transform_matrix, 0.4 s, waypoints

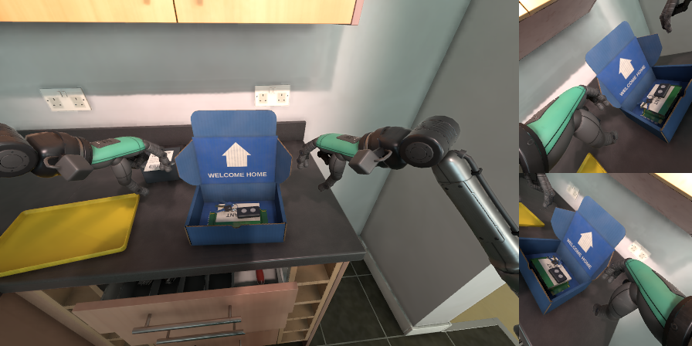R 479 -171 181, 26 20 -94, 85 42 32, 52, tips 15 13 124, 24 80 125, 6 80 125, -10 40 66, -21 39 60. L 503 182 179, 24 -23 -94, -80 50 -32, 52, tips 15 -13 124, 24 -80 125, 7 -80 125, -10 -40 66, -21 -39 59. Base. Head -6 33. Camera 119 -9 463, 80 -9 -60, -10 -99 1
right matrix: -0.458 0.850 0.262 0.479 0.887 0.416 0.199 -0.171 0.060 0.323 -0.944 0.181; gripper: 0.052; thumb: 0.015 0.013 0.124; index: 0.024 0.080 0.125; middle: 0.006 0.080 0.125; ring: -0.010 0.040 0.066; little: -0.021 0.039 0.060
left matrix: -0.545 -0.804 0.239 0.503 -0.836 0.500 -0.225 0.182 0.061 -0.323 -0.945 0.179; gripper: 0.052; thumb: 0.015 -0.013 0.124; index: 0.024 -0.080 0.125; middle: 0.007 -0.080 0.125; ring: -0.010 -0.040 0.066; little: -0.021 -0.039 0.059
base: 0.000 0.000 0.000
head: -0.105 0.572

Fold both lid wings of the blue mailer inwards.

right matrix: -0.320 0.937 0.143 0.492 0.883 0.240 0.404 -0.196 0.344 0.255 -0.904 0.180; gripper: 0.053; index: 0.024 0.081 0.125; little: -0.021 0.039 0.059
left matrix: -0.406 -0.909 0.098 0.518 -0.842 0.330 -0.426 0.206 0.355 -0.256 -0.899 0.176; index: 0.024 -0.081 0.126
